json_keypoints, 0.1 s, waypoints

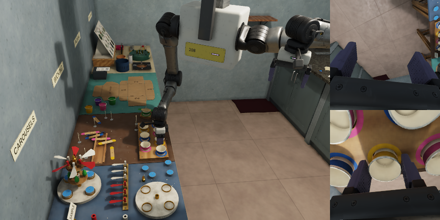R 226 -169 47, -1 0 -100, -82 -57 0, 56. L 368 402 627, 0 0 -100, 0 -100 0, 94. Base. Camera 1298 408 1000, -76 -39 -53, -47 88 3
{"right": {"points": [226.8, -169.6, 167.5, 257.1, -148.0, 47.3, 194.9, -191.0, 47.7]}, "left": {"points": [368.6, 401.8, 746.7, 368.5, 344.8, 626.7, 368.4, 458.8, 626.6]}, "base": [0.0, 0.0, 0.000]}

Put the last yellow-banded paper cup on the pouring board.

{"right": {"points": [225.5, -169.7, 168.5, 260.1, -145.4, 48.7, 191.7, -193.5, 48.4]}, "left": {"points": [368.6, 401.9, 746.7, 368.5, 344.9, 626.8, 368.5, 458.9, 626.7]}, "base": [0.6, 0.3, 0.000]}
